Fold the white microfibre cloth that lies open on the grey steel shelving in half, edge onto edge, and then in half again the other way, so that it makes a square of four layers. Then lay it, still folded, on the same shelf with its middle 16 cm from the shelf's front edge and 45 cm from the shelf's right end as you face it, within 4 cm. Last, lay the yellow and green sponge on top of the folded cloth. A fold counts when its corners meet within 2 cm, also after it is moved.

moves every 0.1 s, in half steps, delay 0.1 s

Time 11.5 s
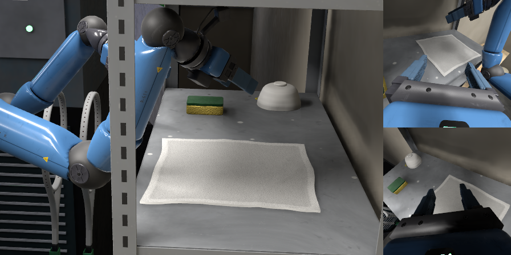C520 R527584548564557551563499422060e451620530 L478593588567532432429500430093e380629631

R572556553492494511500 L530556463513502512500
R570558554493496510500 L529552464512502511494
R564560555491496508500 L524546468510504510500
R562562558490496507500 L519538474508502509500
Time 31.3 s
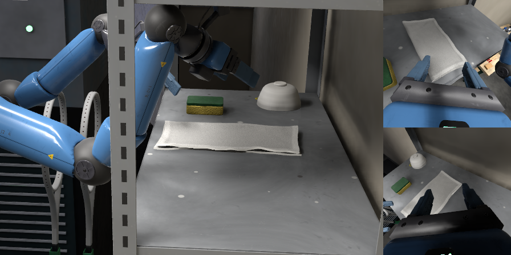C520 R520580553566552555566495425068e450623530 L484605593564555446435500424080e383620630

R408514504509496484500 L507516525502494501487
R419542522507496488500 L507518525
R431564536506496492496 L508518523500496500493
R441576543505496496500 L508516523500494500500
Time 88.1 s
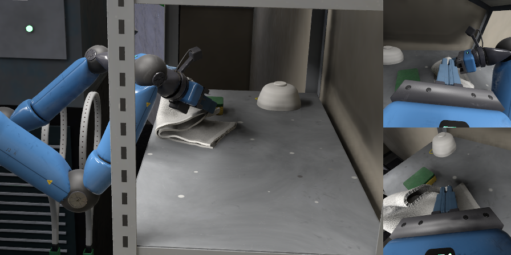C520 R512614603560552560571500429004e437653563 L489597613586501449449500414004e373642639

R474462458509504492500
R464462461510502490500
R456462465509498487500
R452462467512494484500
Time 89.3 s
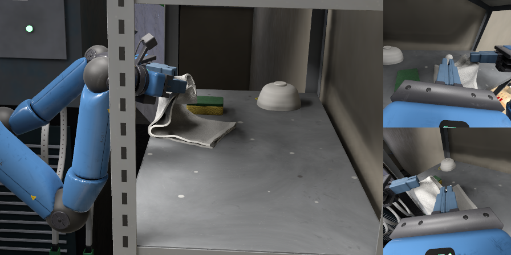C520 R494597586567528569572497431004e433657548 L489597613586501449449500414004e373642639

hold
R508508493499502502500 L512504497502498501500
R518518489498506503500 L529510494504496505500
R529530481497512508500 L546516489506494512500
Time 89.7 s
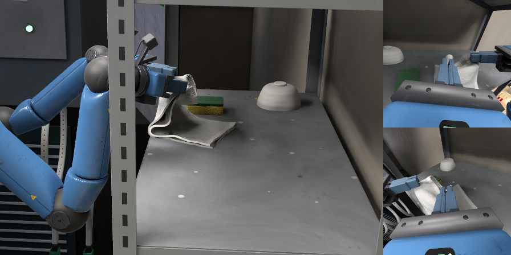C520 R496598585568529568571497430004e433657548 L491597612587502450450500413004e374639639

R537538477494514511500 L558522485507492515500
R538540476494516511500 L562528483508490516500
R534540478493516510500 L557532483510488517500
R526538482493514510500 L547534483509488519500
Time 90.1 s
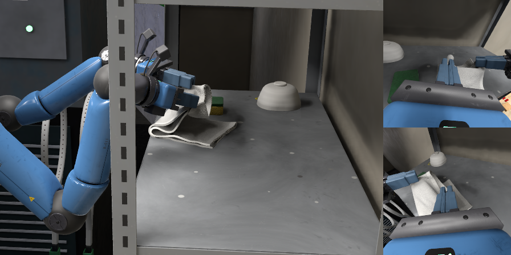C520 R502605581571536560565500424004e431658549 L502602609588513455455500411004e379631636

R518536486494514508500 L539538484507490518500
R513534489495514506500 L534540488507490515500
R510532493495512506500 L528540489506490512500
R508526493495508506500 L522534491504492511500
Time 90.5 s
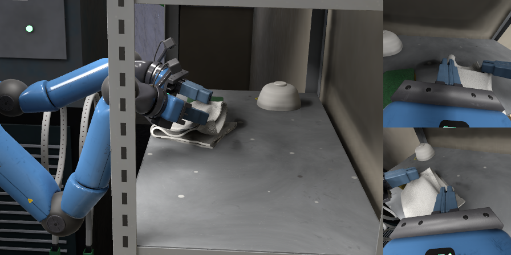C520 R507614577575543551556500417004e429661551 L512610605589526463461500408004e383619631

R506520495496506505500 L515528493503494510500
R504516498498506503500 L511520496502494507500
R501510498 L507514498
R498504499499502502500 L503506500502498501500
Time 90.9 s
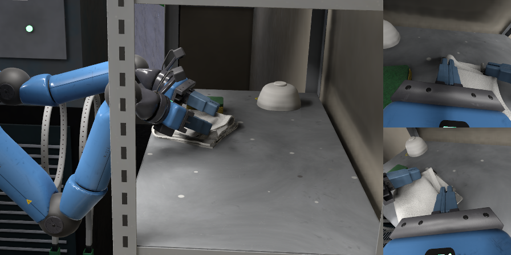C520 R509619576575547546552500415004e428662552 L516617604589533468466500406004e385611629

hold
L499500502
hold
hold
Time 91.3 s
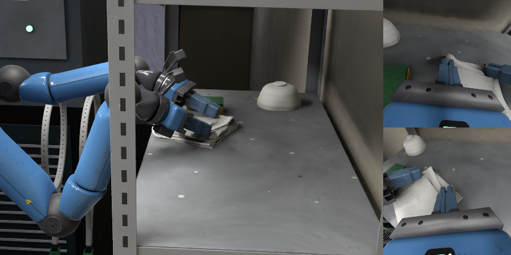C520 R509619576576548545551500414004e428662552 L516618604589534469467500406004e385610629

hold
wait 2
R501500498500500500540
R504500495500500500540
R507498488500500500540
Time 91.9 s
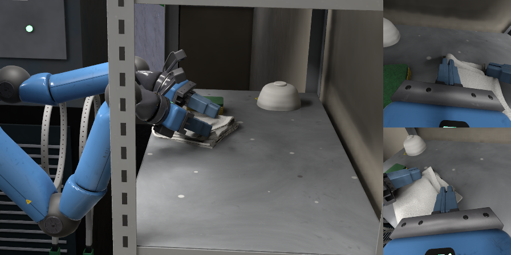C520 R509619576575547545551500414004e428662552 L516618604589534469467500406004e385610629

R510498483500500500539
R510498483
R509494484500500500515
R506480489501496498500
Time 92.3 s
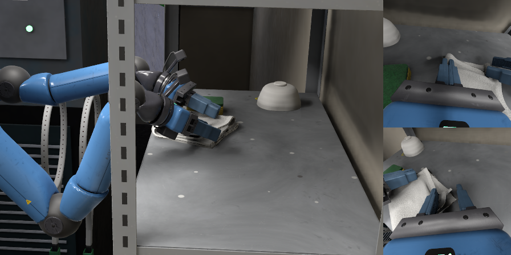C520 R511619572575547545552500414050e429661550 L516618604589534469467500406004e385610629

R502464494501490498512
R499458502500482500500
R498460506500476500513
R496464509500474500500
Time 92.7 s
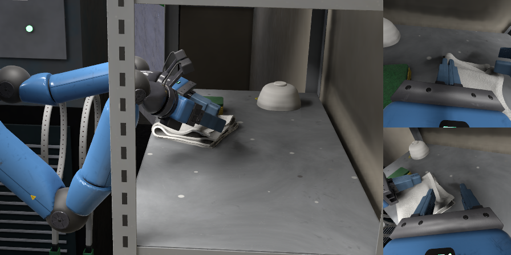C520 R512611572571547553560500420068e434656547 L516618604589534469467500406004e385610629

R496470509499474502500
R496484505499484502500
R498494503
hold
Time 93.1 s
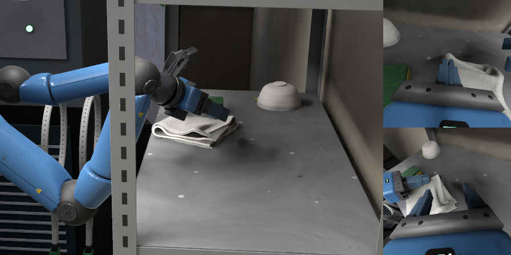C520 R511607573562548563571500430075e439649543 L516618604589534469467500406004e385610629

hold
hold
hold
L500498500500500500536
L500496500
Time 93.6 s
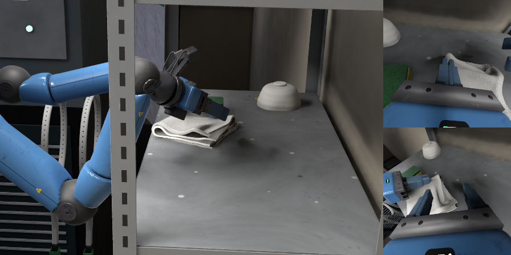C520 R511606574562548562571500429075e439649543 L516618604589534469467500406004e385610629

L500496500
hold
L500496500
L497494500500500500519
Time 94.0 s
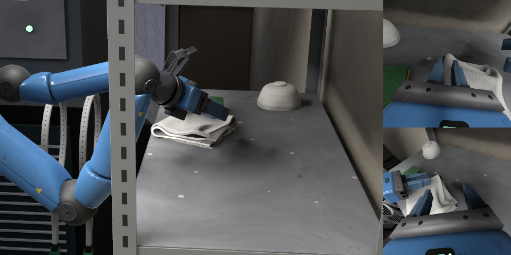C520 R511606573562548562571500429075e439649543 L516617604589534469467500406031e385609629

L496486502
L494480505500500503506
L487466511
L483460517500500503510
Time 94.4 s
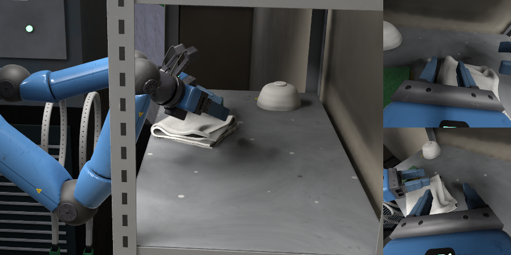C520 R511606573562548562571500429075e439649543 L515614604588535469467500406049e385609629

L479468532502500504500
L477476548502498507514
L473490567503494510500
L469496579503492510515
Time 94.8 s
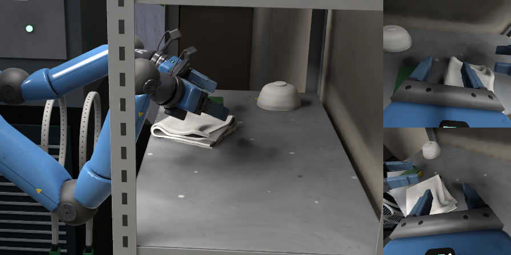C520 R511606573562548562571500429075e439649543 L511607613587539471468500405073e385613632

L468500583501490508500
L471502580501490506508
L477502565502492504500
L483500547502494504500
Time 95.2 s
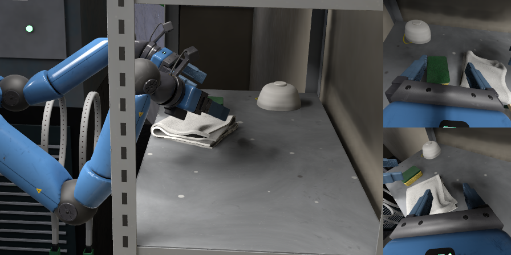C520 R511606574562548562571500429075e439649543 L504608631587544477475500403094e383619640

L491498523
hold
hold
hold
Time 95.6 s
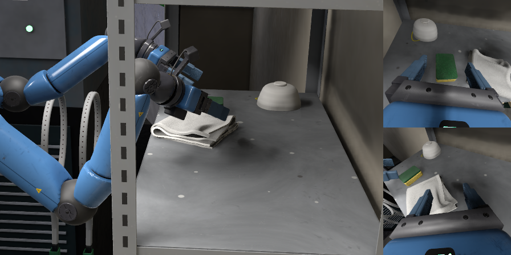C520 R511606574562548562571500429075e439649543 L503608636587546479477500403094e383621643

R489518514499512502497
R479536532497524500495
R478540536497524500500
R483538527499520502500
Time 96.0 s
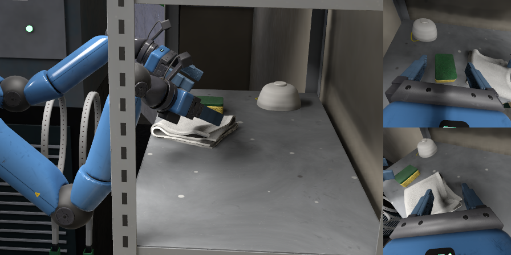C520 R508613578569549553561500421070e434656550 L503608635587546479477500403094e383620642

R491536513499516502500
R497534500498512503500
R500528497498508503500
R501518496499506502500 L500500497
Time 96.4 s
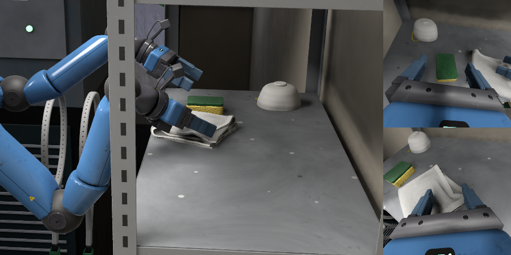C520 R507619580573550546553500415070e429661554 L503608636587546479477500403094e383620643

R507510488
R514504478 L499500502
R520500463
R527500450
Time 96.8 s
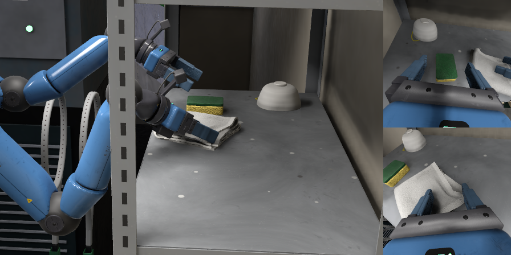C520 R509621577574551545552500414070e428662553 L502608636587546479477500403094e383621642

R530502445
R529502447
R524500458
R516498472
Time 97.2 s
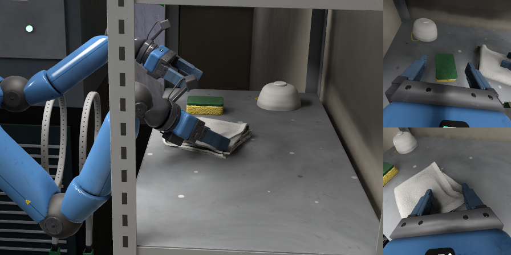C520 R515621566574551545552500415070e430660547 L503608635587546479477500403094e382621642

R508490486501500498500
R502480497501498498500
R501466496501494498500
R504456488501492498504
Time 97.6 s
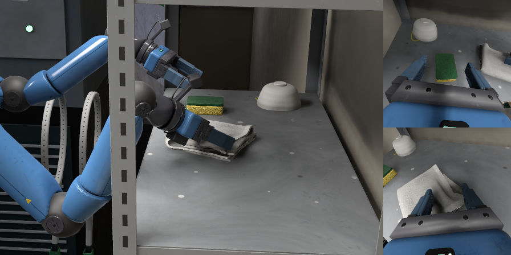C520 R516618563573550546553500415070e432657544 L503608636587546479477500403094e383621642

R513452472501488498500
R517452460501486498505
R516460462502488497500
R511472471502490497500
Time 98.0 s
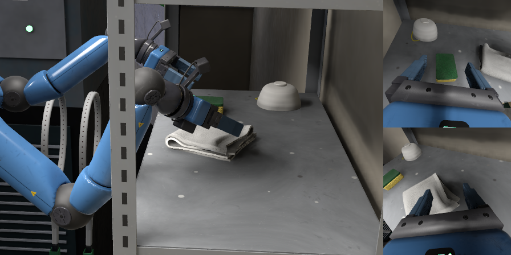C520 R519608556570549553560500420075e438649538 L503608635587546479477500403094e383621642

R506484485
hold
hold
hold
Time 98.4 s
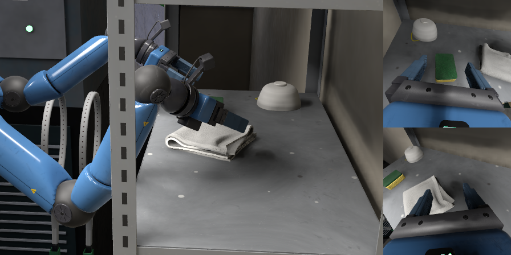C520 R520605554568547556563500423075e440645534 L503608635587546479477500403094e382621642

hold
hold
L507520498
L514542495
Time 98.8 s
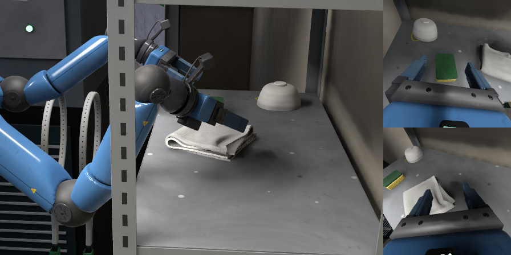C520 R520605554568547556563500422075e440645534 L503608636587545479477500403094e382621643

L514546495
L511538498
L507536500500502500500
L504532498
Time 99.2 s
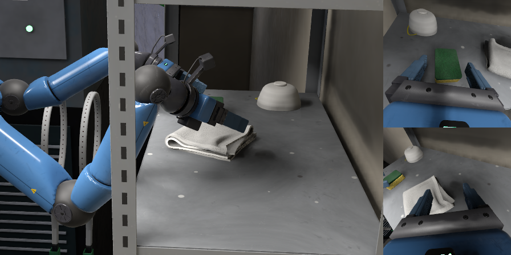C520 R520605554568547556563500422075e440645534 L506618635587546479477500403094e382623642

L503518500
hold
hold
L497498500500500500460
L497498500500500500460
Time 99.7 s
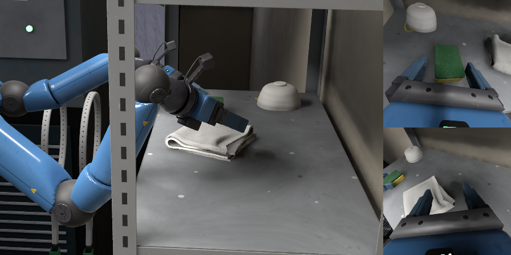C520 R520605554568547556563500422075e440645534 L506621635586546479476500403094e381624642

L500500500500500500460
hold
L498498499500500500465
hold
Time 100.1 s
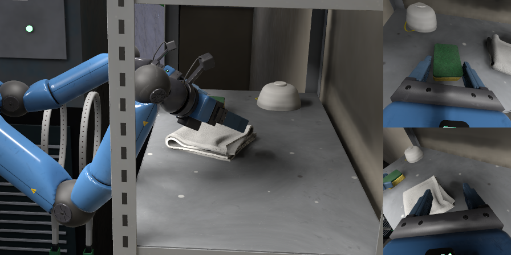C520 R520605554568547556563500422075e440645534 L506621635586546479476500403061e381624642

hold
L500502500
L500498500
L501476498
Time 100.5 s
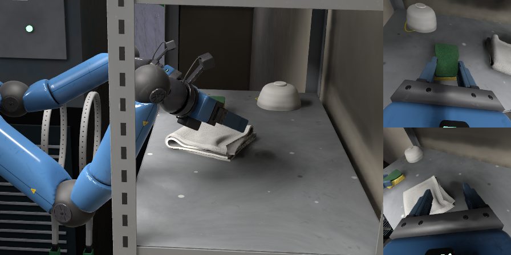C520 R520605554568547556563500422075e440645534 L506621634586546479476500403049e381624642

L500454497
L499442494
L499444494
L498466496
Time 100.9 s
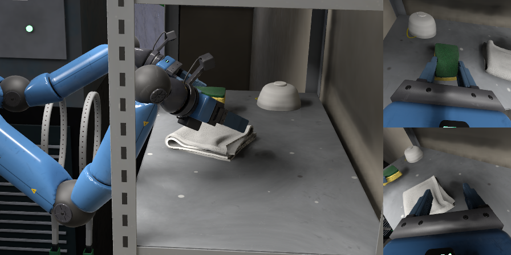C520 R520605554568547556563500422075e440645534 L506613634586546479476500403049e383619642

hold
hold
hold
R494496491 L501498478498502499500
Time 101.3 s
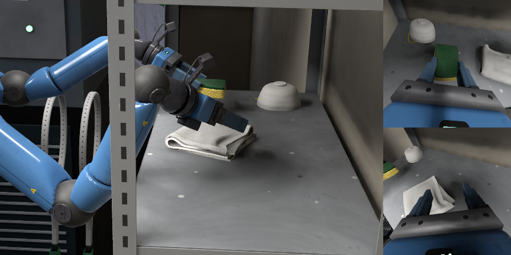C520 R520605554568547556563500422075e440645534 L506609633586546479476500403049e384617642

R487494478501500498500 L501496451498506499500
R480490463504500495500 L503492422501510498500
R474488454505500494500 L504488404501512498500
R472486450504500495500 L504490394500512500500
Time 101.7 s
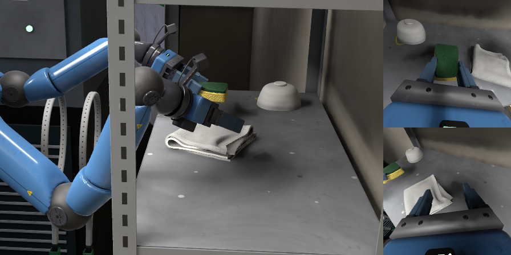C520 R516603547570544556563500422075e437646529 L507607618585545473469500405049e384615635

R473486453502500497500 L504494396500512500500
R476488458502500497500 L505496402500514497500
R478488462502500497500 L504502406498514499500
R479490467 L504506411498512499500
